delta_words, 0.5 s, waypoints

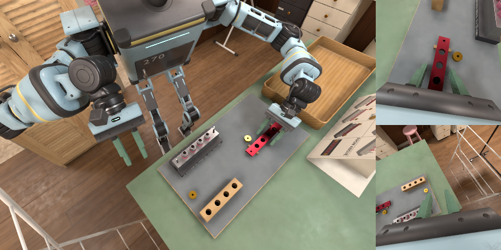R -147 434 180, 29 77 -58, -89 -1 -46, 31. L 272 670 349, -48 77 -42, -67 0 75, 54. Base. Camera 702, -4 85 52, 100 5 0

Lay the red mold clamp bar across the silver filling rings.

R right 0 L right 0 close 54 B500500500
